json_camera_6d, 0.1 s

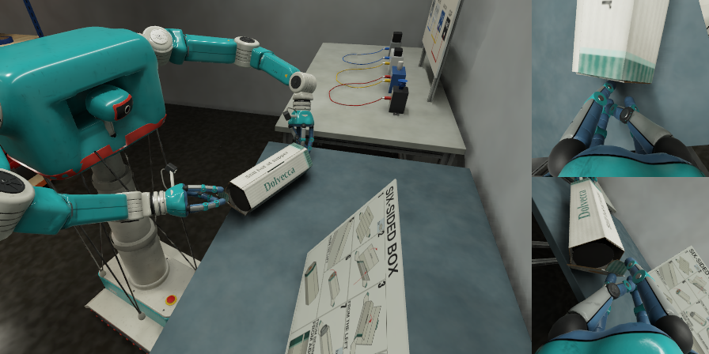R -129 51 826, 96 -10 27, 28 52 -80, 0, tips 0 19 113, 18 0 131, 0 23 130, -18 0 131. L 115 -93 1059, -3 99 14, -99 -1 -13, 0, tips 0 -20 113, 18 0 131, 0 -24 131, -18 0 131. Base. Camera 1430, -2 -80 -60
{"right": {"position": [-0.129, 0.051, 0.826], "rotation": [0.060, -0.846, -0.529, 0.283, 0.523, -0.804], "gripper": 0.000, "thumb": [0.000, 0.019, 0.113], "index": [0.018, 0.000, 0.131], "middle": [0.000, 0.023, 0.130], "ring": [-0.018, 0.000, 0.131]}, "left": {"position": [0.115, -0.093, 1.059], "rotation": [0.130, 0.140, -0.982, -0.991, -0.008, -0.133], "gripper": 0.000, "thumb": [0.000, -0.020, 0.113], "index": [0.018, 0.000, 0.131], "middle": [0.000, -0.024, 0.131], "ring": [-0.018, 0.000, 0.131]}, "base": [0.000, 0.000, 0.000]}

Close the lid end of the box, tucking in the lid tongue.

{"right": {"position": [-0.125, 0.049, 0.829], "rotation": [0.159, -0.890, -0.427, 0.292, 0.455, -0.841], "gripper": 0.000, "thumb": [0.000, 0.022, 0.111], "index": [0.018, 0.000, 0.130], "middle": [0.000, 0.020, 0.130], "ring": [-0.018, 0.000, 0.131]}, "left": {"position": [0.114, -0.093, 1.059], "rotation": [0.130, 0.139, -0.982, -0.991, -0.008, -0.133], "gripper": 0.000, "thumb": [0.000, -0.021, 0.112], "index": [0.018, 0.000, 0.130], "middle": [0.000, -0.021, 0.130], "ring": [-0.019, 0.000, 0.131]}, "base": [0.000, 0.000, 0.000]}
